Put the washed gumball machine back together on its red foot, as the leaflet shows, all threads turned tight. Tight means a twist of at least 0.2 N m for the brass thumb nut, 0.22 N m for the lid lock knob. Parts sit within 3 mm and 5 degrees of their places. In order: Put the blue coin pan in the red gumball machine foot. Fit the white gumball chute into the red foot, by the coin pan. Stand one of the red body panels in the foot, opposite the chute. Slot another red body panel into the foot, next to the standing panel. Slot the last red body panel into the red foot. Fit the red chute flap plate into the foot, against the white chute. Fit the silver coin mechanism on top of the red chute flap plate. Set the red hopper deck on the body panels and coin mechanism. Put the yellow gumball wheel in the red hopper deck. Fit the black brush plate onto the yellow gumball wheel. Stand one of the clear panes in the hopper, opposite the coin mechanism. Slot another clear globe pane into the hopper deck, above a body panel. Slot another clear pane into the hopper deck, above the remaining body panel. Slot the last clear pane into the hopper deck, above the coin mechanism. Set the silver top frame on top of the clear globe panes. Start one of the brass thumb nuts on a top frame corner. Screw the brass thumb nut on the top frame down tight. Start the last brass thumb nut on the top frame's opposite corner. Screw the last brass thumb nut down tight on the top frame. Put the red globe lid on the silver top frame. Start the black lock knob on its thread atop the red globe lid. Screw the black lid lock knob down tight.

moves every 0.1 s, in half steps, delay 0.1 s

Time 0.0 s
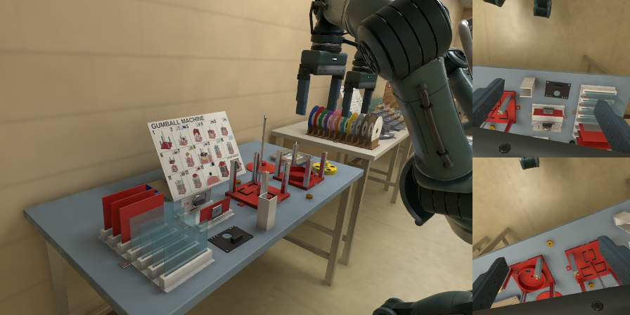C519 R596542486501600500425500434110e669499501 L547529421500600500426500433110e551491348

hold
R500496500 L500496500
R500488500e500488500 L500488500e500488500
R500474500e500472500 L500474500e500472500
R500462500e500460500 L500462500e500460500
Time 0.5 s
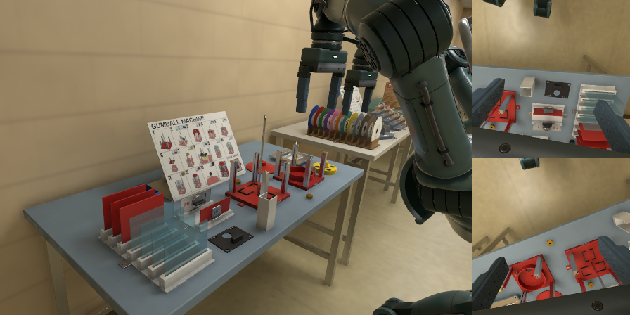C519 R596540486501600500425500434110e669498501 L547527421500600500426500433110e551491348

R500452500e499456498 L500452500e501456502
R500446500e499456498 L500446500e503454503
R500452500e499456498 L500452500e501456502
R500458500e500458500 L500458500e500458500
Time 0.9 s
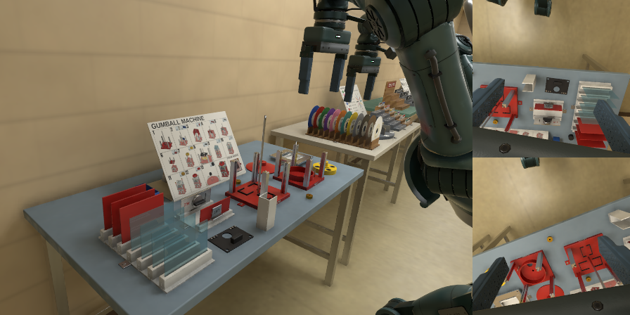C519 R596529486501600500425500434110e669489500 L547517421500600500426500433110e551482349

R500460500e500458500 L500460500e500458500
R500458500e500458500 L500458500e500458500
R500458500e500458500 L500458500e500458500
R500458500e500458500 L500460500e500458500
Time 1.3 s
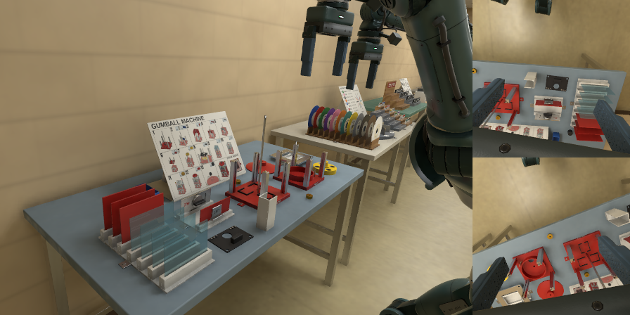C519 R596520486501600500425500434110e669480500 L547508421500600500426500433110e551472349

R500460500e500458500 L500460500e500458500
R500460500e500458500 L500458500e500458500
R500458500e500458500 L500458500e500458500
R500458500e500458500 L500458500e500458500
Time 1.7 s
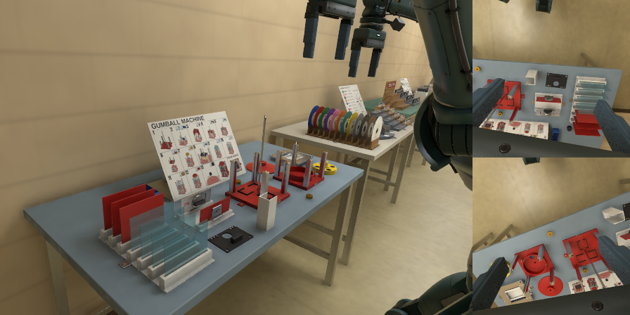C519 R596511486501600500425500434110e669471500 L547499421500600500426500433110e551463349

R500458500e500458500 L500458500e500458500
R500464500e501460502 L500464500e499460498
R500474500e501464504 L500474500e495464497
R500488500e501480504 L500488500
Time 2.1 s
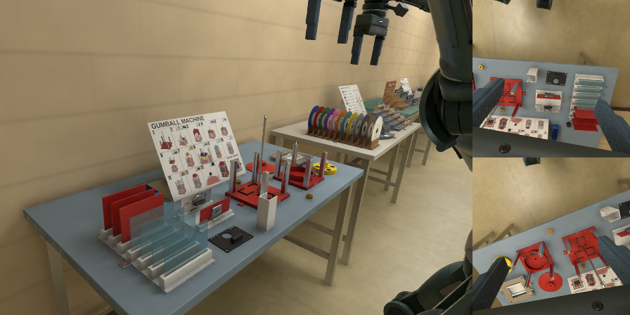C519 R596503486501600500425500434110e669462500 L547491421500600500426500433110e551454349

hold
hold
hold
hold
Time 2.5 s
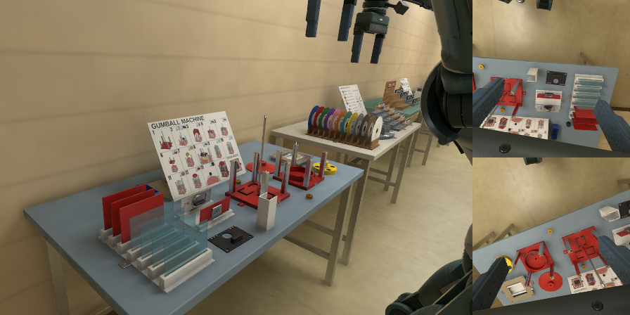C519 R596503486501600500425500434110e669460501 L547490421500600500426500433110e551452348

hold
B504500501
B512498504
B524497507
B536496510
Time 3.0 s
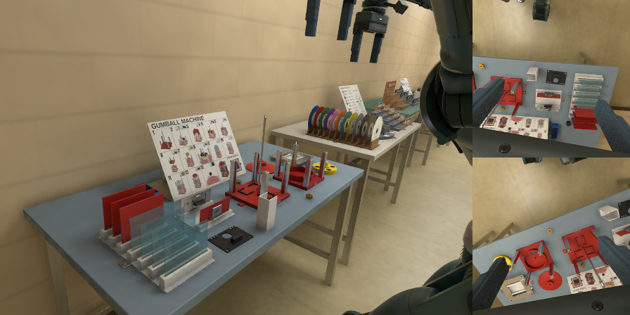C519 R595502487500600500425500434110e667459503 L547490422499600500426500433110e550452350

B546495513
B554494515
B560493517
B564493519
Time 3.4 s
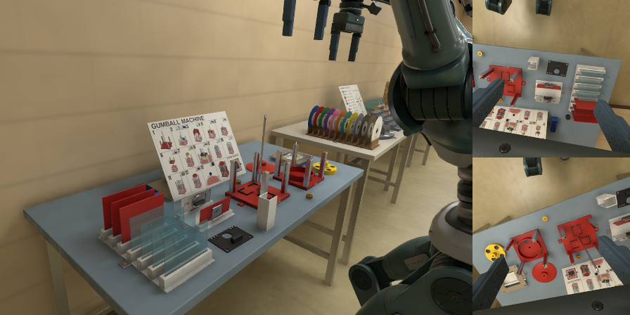C519 R581502501501600500427500431110e653459518 L535490434499600500428500430110e541452361

B566493520
B566493519
B564493518
B560493517
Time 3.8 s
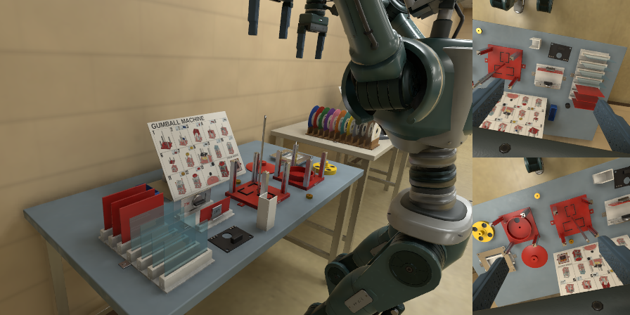C519 R558502520501600500432500427110e629459541 L516490450500600500432500426110e527452378

B555494516
B547495514
B537496511
B527497508
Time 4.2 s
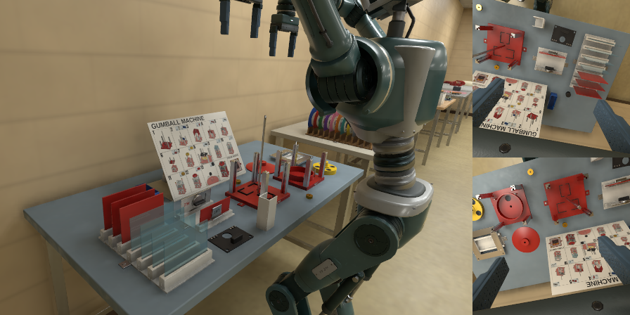C519 R539503535501600500435500424110e609459559 L500490464500600500436500423110e514452391

B516498505
hold
hold
hold
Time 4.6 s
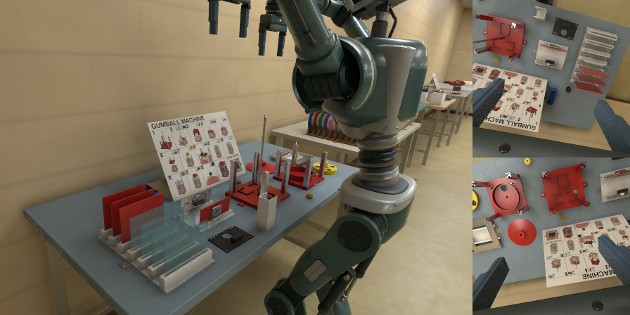C519 R532503540501600500436500423110e601459565 L494490468500600500437500422110e509452396

hold
hold
hold
hold
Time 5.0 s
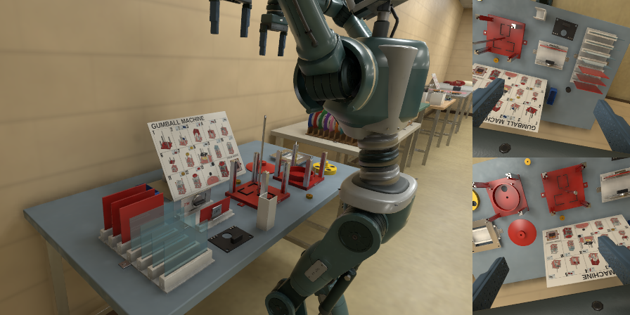C519 R532502539501600500436500423110e602459565 L495490467500600500437500422110e510452396

hold
E492512
E478531
E468547
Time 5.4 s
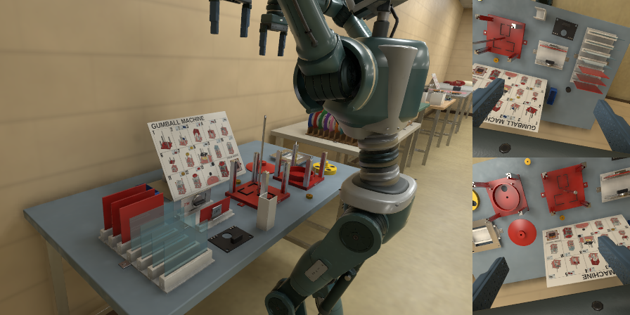C519 R532502539501600500436500423110e602459565 L495490467500600500437500422110e509452396

E469544
hold
hold
hold
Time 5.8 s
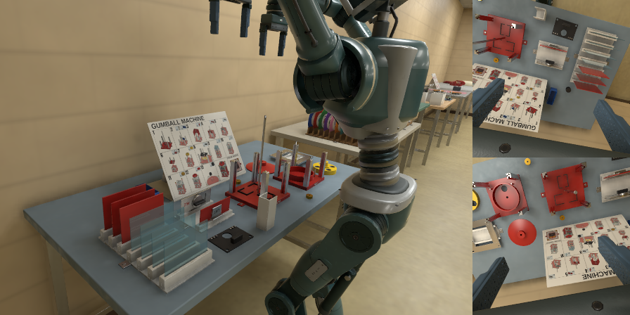C519 R532502539501600500436500423110e602459565 L495490467500600500437500422110e509452396

hold
hold
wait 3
L496498498503498500500
L489496493506494501500
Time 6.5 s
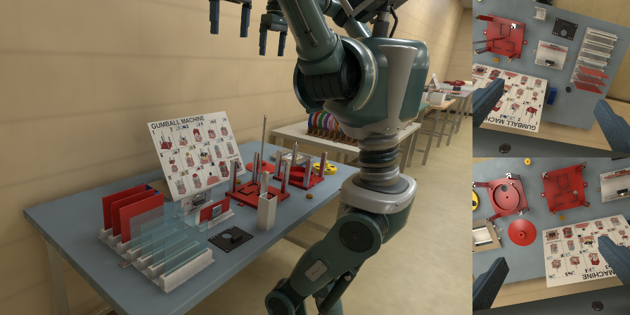C519 R532502539501600500436500423110e602459565 L495490467500600500437500422110e509452396

L481494487508490501500
L473492480513484503500e506512469
L464490475518480503500e508516460
L460488471523478502500e507524452
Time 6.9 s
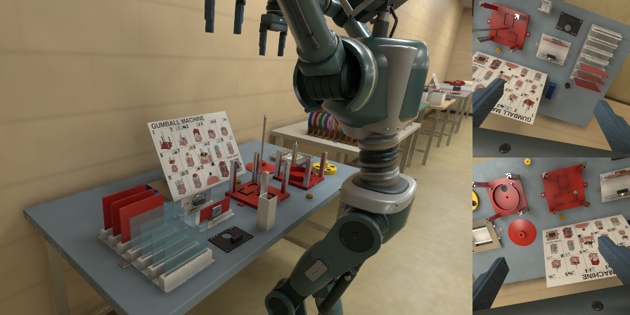C519 R532502539501600500436500423110e602459565 L490488464498600508445505417110e510454391

L454490466524474501500e506532448
L447492461528472500500e505540444
L443494456530470499500e503550441
L439500451533470496500e501558442
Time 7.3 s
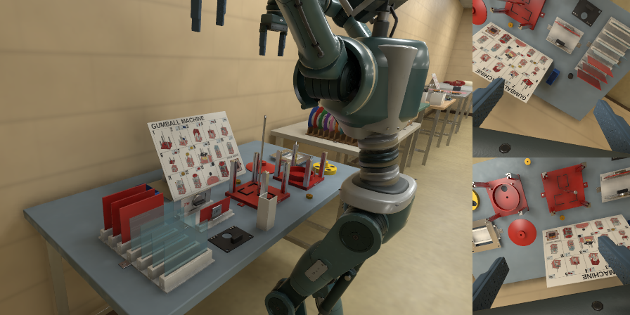C519 R532502539501600500436500423110e602459565 L480487456495596526462522410110e511461380

L437508451535470495500e500568443
L433516454535472495500e495578447
L430528456533476493500e490584456
L430544462532482492500e486588465
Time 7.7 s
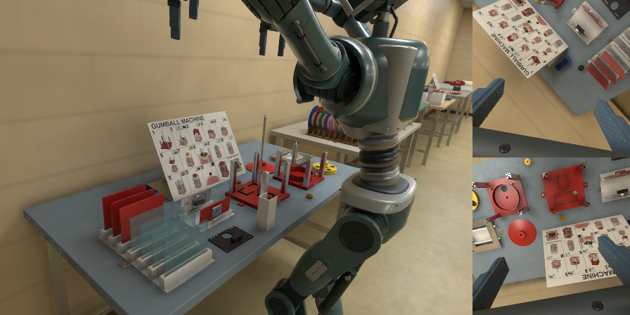C519 R532502539501600500436500423110e602459565 L466489446491587549482546413110e511475368

L432560468526490491500e481590477
L437572480519498495500e474588490
L443586490513506497500e474578500
L450596502506512498500e469574510
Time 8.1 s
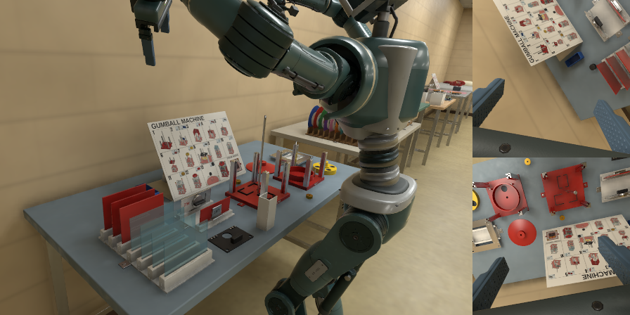C519 R532502539501600500436500423110e602460565 L452503440492577563489562423110e507495363

L456602513502518499500
L465606526498526501500e460566530
Re500496503 L475610542497530503500e461556537
L483604555495534507500e459546544
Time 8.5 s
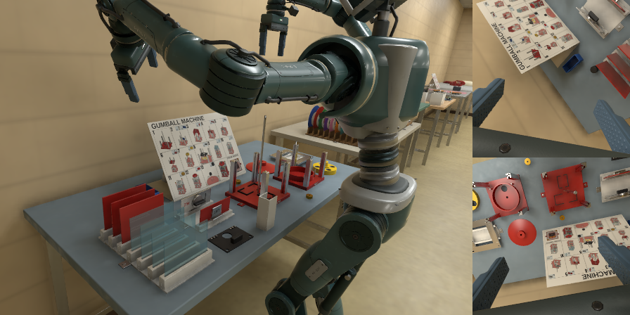C519 R532502539501600500436500423110e602459565 L444525444503576565478564426110e499510367

L491596564494536508500e458542553
L499590571490538510500e457534558
L504584574489542512500e460526564
L507576575486544514500e461516569
